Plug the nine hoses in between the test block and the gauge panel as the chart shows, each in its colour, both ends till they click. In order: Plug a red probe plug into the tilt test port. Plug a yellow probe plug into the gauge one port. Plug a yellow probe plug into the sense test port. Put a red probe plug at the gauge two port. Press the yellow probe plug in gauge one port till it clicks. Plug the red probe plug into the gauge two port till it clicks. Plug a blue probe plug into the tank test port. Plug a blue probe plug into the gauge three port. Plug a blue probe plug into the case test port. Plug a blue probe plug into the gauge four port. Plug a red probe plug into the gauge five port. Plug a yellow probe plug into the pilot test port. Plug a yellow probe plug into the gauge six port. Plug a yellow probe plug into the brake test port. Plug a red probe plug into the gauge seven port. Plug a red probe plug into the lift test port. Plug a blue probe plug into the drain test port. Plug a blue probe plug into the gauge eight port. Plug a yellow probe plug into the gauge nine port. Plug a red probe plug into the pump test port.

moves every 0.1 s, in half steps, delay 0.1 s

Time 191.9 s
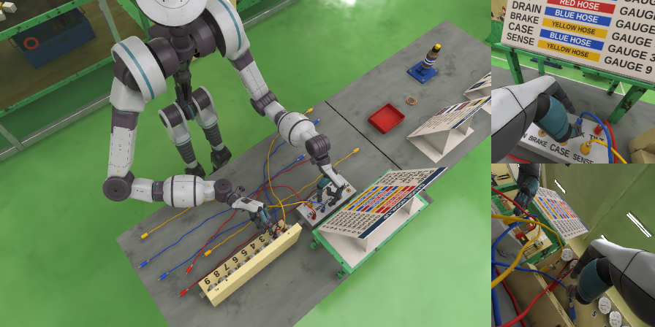C561 R527869371546546424561421489007t522539653i524577655m509555593e371849415 L594871405475578443407496536014t521466653i523418655m509446593e529868540

R502504498
hold
hold
hold
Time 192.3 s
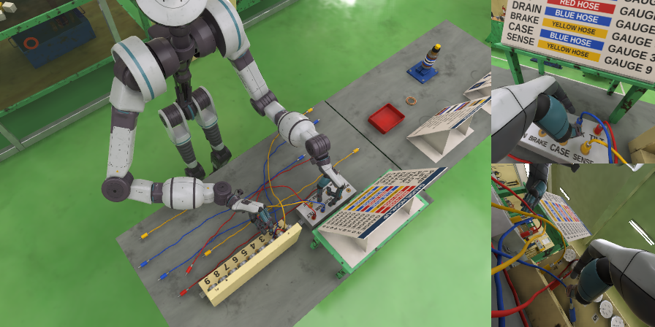C561 R527869371548544424563422494007t522539653i524577655m509555593e370848413 L594871405475578443407496536014t521466653i523418655m509446593e529868540

hold
hold
R502500498
R502498498
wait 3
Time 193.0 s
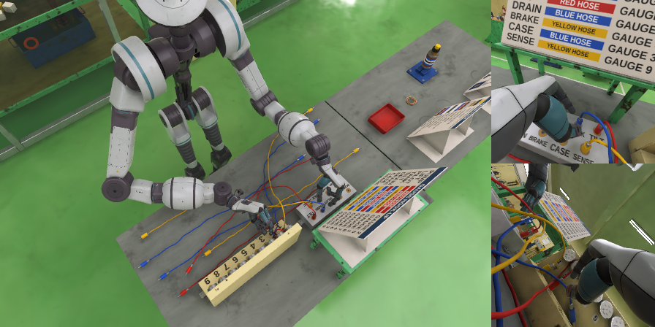C561 R528869370548544424563422494007t522539653i524577655m509555593e370847413 L594871405475578443407496536014t521466653i523418655m509446593e529868540

R506506489
R513510475
R518514468
R518512468e522498490
R517514474
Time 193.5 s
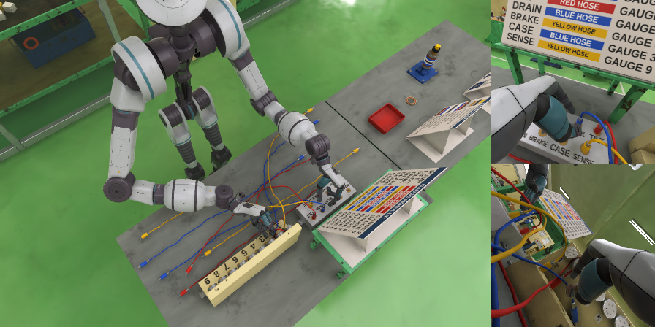C561 R530871366548544424563422494007t522539653i524577655m509555593e373848413 L594871405475578443407496536014t521466653i523418655m509446593e529868540

R514512477
R509510486
hold
hold
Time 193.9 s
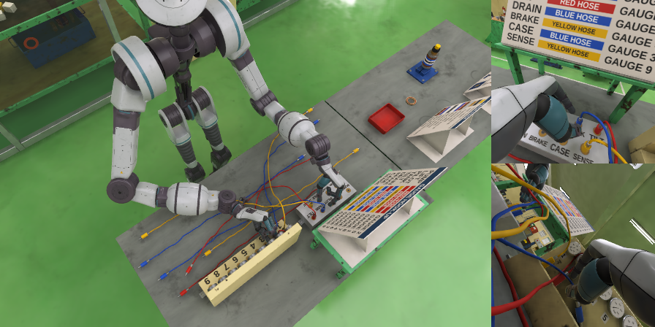C561 R532873362548544424562422494007t522539653i523578655m509555593e376848412 L594871405475578443407496536014t521466653i523418655m509446593e529868540

Rt500501501i500498500
Rt500504500i501494500
Rt500505500
Rt500506500i501493500
Ri501493500
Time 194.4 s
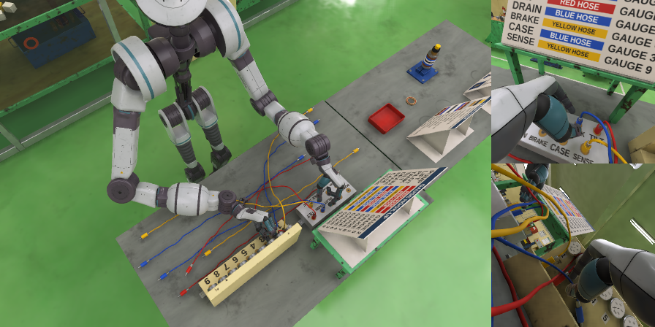C561 R532873362548544424562422494002t522542653i524574655m509555593e376848412 L594871405475578443407496536014t521466653i523418655m509446593e529868540

Rt500504500i501494500
Rt500505500i501493499
Rt500505500i501493499
Rt500506499i501493498
